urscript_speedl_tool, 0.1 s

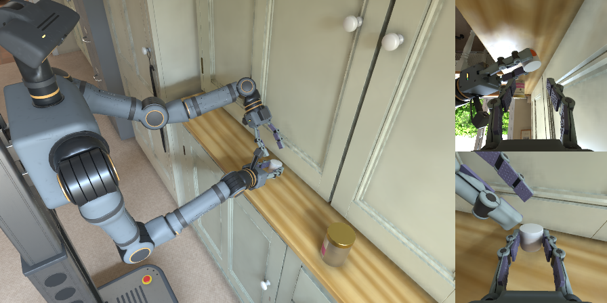R 163 782 829, 65 33 69, 73 0 -68, 41. L 157 716 855, 42 71 -57, 80 0 59, 61. Camera 838, 0 65 76, 100 0 0

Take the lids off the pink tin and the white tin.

speedl(in_tool([0.001, -0.003, 0.003, 0.00, 0.00, 0.00]), a=5) # right
rq_move(183) # right
speedl(in_tool([0.000, 0.000, 0.000, 0.00, 0.00, 0.00]), a=5) # left
rq_move(108) # left
